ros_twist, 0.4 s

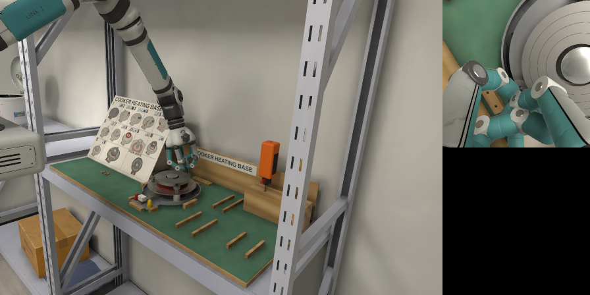R 642 -37 87, 8 -30 -95, -8 95 -31, 5, tips 0 -8 131, -13 4 113, 8 10 133, -7 8 133, 22 7 87. Base. Camera -56 -703 451, 77 58 -28, 62 -78 6

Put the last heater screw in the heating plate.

twist: {linear: {x: 0.003, y: 0.002, z: -0.003}, angular: {x: 0.00, y: 0.00, z: 0.00}}
gripper: {position: 0.003}
thumb: {thumb_x: 0.000, thumb_y: 0.000, thumb_z: 0.000}
index: {index_x: 0.000, index_y: 0.000, index_z: 0.000}
middle: {middle_x: 0.000, middle_y: 0.000, middle_z: 0.000}
ring: {ring_x: 0.000, ring_y: 0.000, ring_z: 0.000}
little: {little_x: 0.000, little_y: 0.000, little_z: 0.000}
cmd_vel: {linear: {x: 0.000, y: 0.000}, angular: {z: 0.000}}
